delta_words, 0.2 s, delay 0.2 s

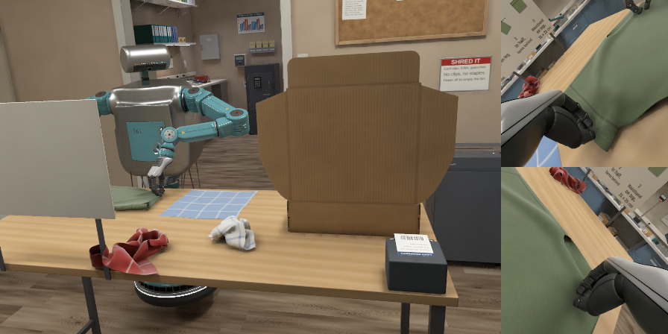R -814 518 1564, -1 100 8, 6 8 -99, 5, tips 15 37 124, 21 56 125, 4 57 125. L -393 515 1575, 3 100 8, 44 -8 89, 4, tips 15 -37 124, 21 -56 125, 4 -57 125. Base. Camera 536, -2 27 96, 100 7 0

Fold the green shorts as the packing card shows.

R left 2 down 1 near 2 tipaway 0 open 2t500500500i501502501m500501500 L right 2 away 4 tipaway 0 open 1t500500500i499500501m500500500
